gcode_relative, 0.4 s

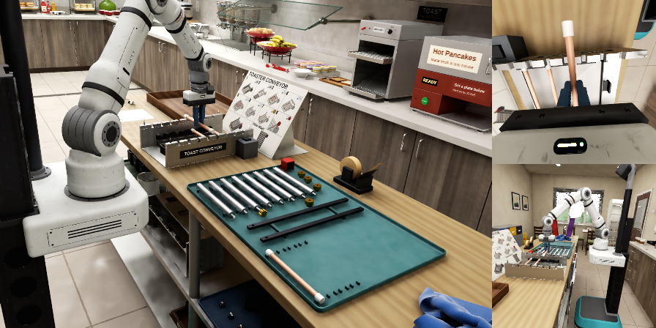R 506 318 144, 0 0 -100, -100 -8 0, 11. Base. Camera -152 -1054 635, 50 77 -39, 85 -52 6

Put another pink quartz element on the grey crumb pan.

G91 G1 X-1.1 Y18.0 Z-1.5 A0.0 B0.0 C0.0 S8.6
